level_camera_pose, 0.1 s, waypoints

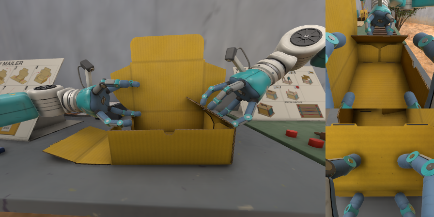R 132 65 268, -75 66 3, 49 53 69, 64, tips 0 -39 123, 38 0 123, 0 39 123, -40 0 124. L -79 39 277, 100 1 -4, -2 -71 -70, 107, tips 0 59 123, 60 0 123, 0 -61 124, -59 0 124. Base. Head 0 12. Camera 162, 0 20 98, 100 0 0
R533516317425566503549553569064t500500500i500500500m500500500r500500500 L480510319600501496498429430107t500500500i500500500m500500500r500500500 B500500500 E500500

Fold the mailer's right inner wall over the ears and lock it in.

R531518318448586502563537568064t500500501i501500500m500501500r501500499 L480513320600500497498428431125m500480492r492500497 E501501
